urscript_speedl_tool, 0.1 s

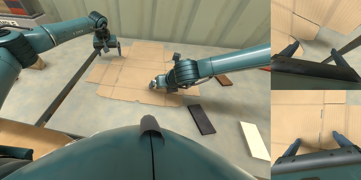R 132 388 342, -6 85 52, 99 0 12, 110. L -153 370 581, 1 94 34, -100 2 -2, 110. Base. Head 6 51. Camera 1256, 0 78 63, 100 0 0

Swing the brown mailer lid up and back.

speedl(in_tool([-0.081, -0.025, -0.050, 0.00, 0.00, 0.00]), a=5) # right
rq_move(0) # right
speedl(in_tool([0.000, 0.000, 0.000, 0.00, 0.00, 0.00]), a=5) # left
rq_move(0) # left
set_base([0.000, 0.000, 0.00])
set_head([0.00, 0.00])
